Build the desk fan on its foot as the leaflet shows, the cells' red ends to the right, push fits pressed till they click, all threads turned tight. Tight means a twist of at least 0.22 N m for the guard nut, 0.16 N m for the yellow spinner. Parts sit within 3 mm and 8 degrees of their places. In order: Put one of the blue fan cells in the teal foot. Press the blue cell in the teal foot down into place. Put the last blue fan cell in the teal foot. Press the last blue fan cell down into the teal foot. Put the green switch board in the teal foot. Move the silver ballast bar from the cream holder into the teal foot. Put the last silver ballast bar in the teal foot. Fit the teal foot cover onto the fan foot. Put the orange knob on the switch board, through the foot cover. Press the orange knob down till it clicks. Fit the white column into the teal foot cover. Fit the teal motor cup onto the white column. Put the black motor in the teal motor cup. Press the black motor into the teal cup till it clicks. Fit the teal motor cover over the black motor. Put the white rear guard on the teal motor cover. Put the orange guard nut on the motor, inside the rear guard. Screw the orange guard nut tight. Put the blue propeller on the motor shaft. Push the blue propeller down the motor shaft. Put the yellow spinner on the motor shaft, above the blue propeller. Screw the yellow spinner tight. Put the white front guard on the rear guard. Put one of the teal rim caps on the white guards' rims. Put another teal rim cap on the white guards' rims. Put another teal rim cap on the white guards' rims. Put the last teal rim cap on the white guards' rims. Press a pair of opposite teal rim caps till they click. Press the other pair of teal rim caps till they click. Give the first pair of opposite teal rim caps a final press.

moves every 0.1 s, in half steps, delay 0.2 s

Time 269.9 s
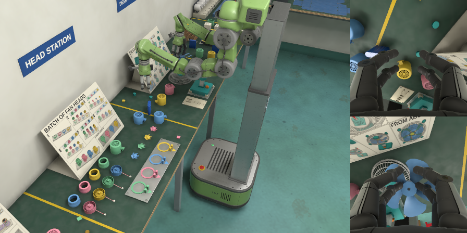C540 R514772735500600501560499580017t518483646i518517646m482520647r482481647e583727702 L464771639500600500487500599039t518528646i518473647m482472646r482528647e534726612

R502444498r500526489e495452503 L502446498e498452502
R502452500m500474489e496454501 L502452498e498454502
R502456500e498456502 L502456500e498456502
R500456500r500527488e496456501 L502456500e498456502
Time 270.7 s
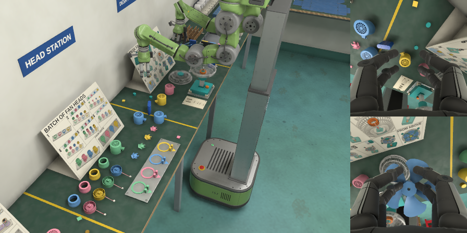C540 R514752734500600501560499580017t518483646i518517646m482519647r482481647e583707702 L464751639500600500487500599039t518528646i518473647m482472646r482528647e534706612

Rr500528487
Rr500529487
Rm500471487
hold
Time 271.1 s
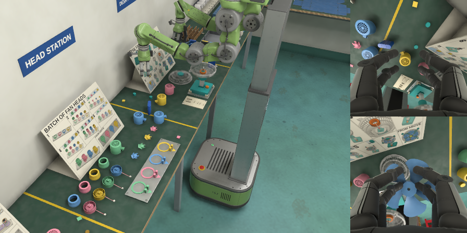C540 R514751734500600501560499580017t518483646i518517646m482519647r482481647e583704702 L464750639500600500487500599039t518528646i518473647m482472646r482528647e534704612

Rr500530486
Rm500470486
B498500500
Rr500531485 B496500500
Rm500469486 B495499500
B494499500
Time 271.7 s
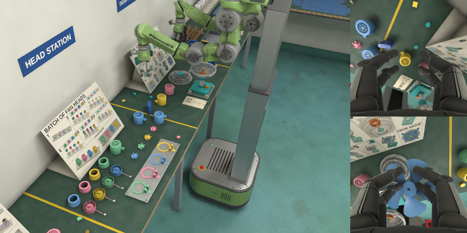C540 R515751734500600501560499580017t518483646i518517646m482519647r482481647e583704702 L464750639500600500487500599039t518528646i518473647m482472646r482528647e535704612

Rm500469485r500532485 B492499500
Rm500468485 B491499500
Rr500532484 B491498501
B491498501
